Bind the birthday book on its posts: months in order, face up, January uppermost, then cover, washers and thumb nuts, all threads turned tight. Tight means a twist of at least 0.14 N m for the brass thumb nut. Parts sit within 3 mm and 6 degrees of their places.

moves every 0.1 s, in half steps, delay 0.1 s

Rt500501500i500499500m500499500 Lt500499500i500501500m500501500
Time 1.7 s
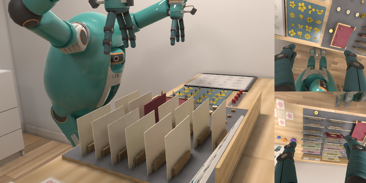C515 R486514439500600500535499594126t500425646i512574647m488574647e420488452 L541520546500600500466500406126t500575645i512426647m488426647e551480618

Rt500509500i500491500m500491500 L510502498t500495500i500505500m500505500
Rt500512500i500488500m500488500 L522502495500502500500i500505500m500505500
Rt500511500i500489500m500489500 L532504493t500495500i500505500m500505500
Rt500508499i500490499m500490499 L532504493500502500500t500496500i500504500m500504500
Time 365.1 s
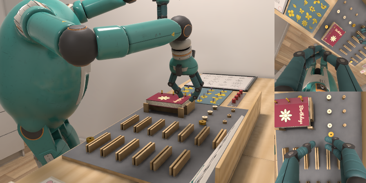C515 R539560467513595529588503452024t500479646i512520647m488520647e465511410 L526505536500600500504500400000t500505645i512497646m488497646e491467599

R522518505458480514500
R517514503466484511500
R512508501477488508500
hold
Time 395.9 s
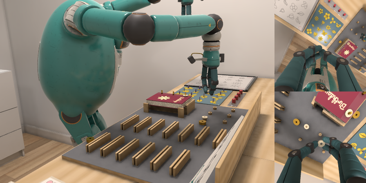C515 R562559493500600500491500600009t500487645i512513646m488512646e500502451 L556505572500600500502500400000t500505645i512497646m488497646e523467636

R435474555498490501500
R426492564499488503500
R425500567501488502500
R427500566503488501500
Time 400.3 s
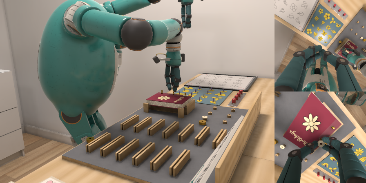C515 R534567517500600500475500597009t500487645i512513646m488512646e499509451 L556505572500600500502500400000t500505645i512497646m488497646e523467636

R500512500
R500510500
R500510500
R500506500
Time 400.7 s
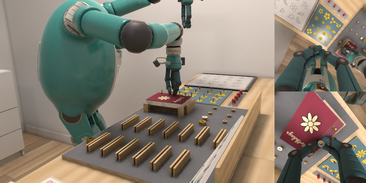C515 R534569517500600500475500597009t500487645i512513646m488512646e498510452 L556505572500600500502500400000t500505645i512497646m488497646e523467636

Rt500505498i500496499m500496499 Lt500495497i500504498m500504498
Lt500488493i500510495m500510495
Lt500484491i500513494m500513494
Lt500491495i500508497m500508497
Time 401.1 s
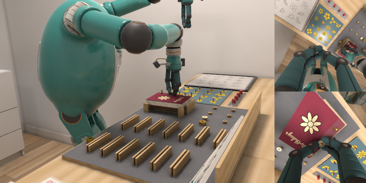C515 R534570517500600500475500597003t500490644i512511645m488509645e498510452 L556505572500600500502500400000t500503644i512499645m488499645e523467636

Lt500498498i500502499m500502499
Lt500503501i500498501m500498501
hold
Lt500501500
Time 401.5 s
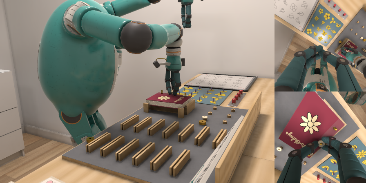C515 R534570517500600500475500597007t500488645i512512646m488510646e498510452 L556505572500600500502500400000t500504644i512498646m488498646e523467636

Lt500501500i500499500m500499500
Rt500504499i500496499m500497499
Rt500501500i500499500m500499500 Li500498500m500498500
Rt500499500i500501500m500501500
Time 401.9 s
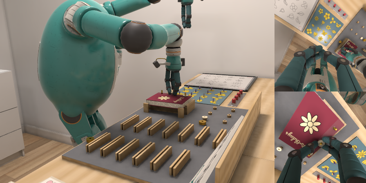C515 R534570517500600500475500597009t500487645i512513646m488511646e498510452 L556505572500600500502500400000t500505644i512498646m488498646e523467636

Rt500498500i500503500m500502500 Lt500501500
Rt500496500i500504500m500504500
Rt500494500i500506500m500507500
Rt500493500i500507500m500508500
